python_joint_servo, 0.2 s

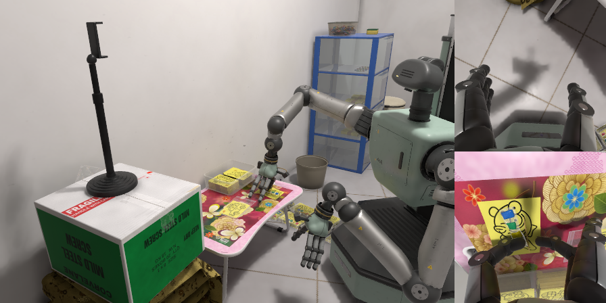R joints 116 61 -125 117 -70 -1 98, 485 -335 278, 13 -1 -99, 69 72 8, 14, tips 0 -17 129, 23 94 136, 0 15 131, -23 100 131. L joints 18 16 -47 129 14 -112 126, 458 58 254, 42 0 -91, 0 -100 0, 126, tips 0 76 145, 23 -74 147, 0 -74 147, -23 -74 147. Torso joints 76. Camera 844 992 1021, -13 -92 -37, -99 15 -3
right.servo_j([2.030, 1.056, -2.176, 2.047, -1.224, -0.012, 1.704])
right.gripper.move(0.014)
right.move_thumb(0.000, -0.017, 0.129)
right.move_index(0.023, 0.094, 0.136)
right.move_middle(0.000, 0.015, 0.131)
right.move_ring(-0.023, 0.100, 0.131)
left.servo_j([0.308, 0.287, -0.827, 2.250, 0.251, -1.961, 2.198])
left.gripper.move(0.126)
left.move_thumb(0.000, 0.076, 0.145)
left.move_index(0.023, -0.074, 0.147)
left.move_middle(0.000, -0.074, 0.147)
left.move_ring(-0.023, -0.074, 0.147)
torso.move(0.076)

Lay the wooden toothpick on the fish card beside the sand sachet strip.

right.servo_j([2.036, 1.056, -2.171, 2.049, -1.231, -0.005, 1.706])
right.gripper.move(0.016)
right.move_index(0.023, 0.099, 0.132)
right.move_middle(0.000, 0.016, 0.131)
right.move_ring(-0.023, 0.102, 0.129)
